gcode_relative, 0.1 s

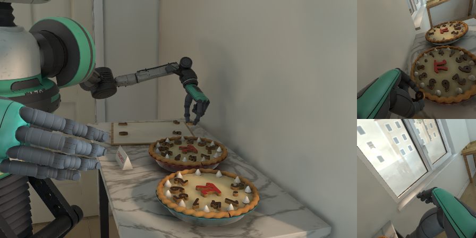R 420 -284 327, 35 85 -39, 93 -35 7, 96, tips 15 -12 123, 21 106 124, 4 106 125, -13 107 122, -28 104 102. L 291 598 106, -11 -23 -97, -91 40 1, 10, tips 15 -30 124, 15 -66 125, 6 -44 63, -10 -42 57, -21 -41 52. Base. Camera 704 -653 473, -34 90 -27, 93 36 3

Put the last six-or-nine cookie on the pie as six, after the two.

T2 G91 G1 X12.6 Y-23.9 Z1.0 A-1.3 B0.5 C4.8 S0.0
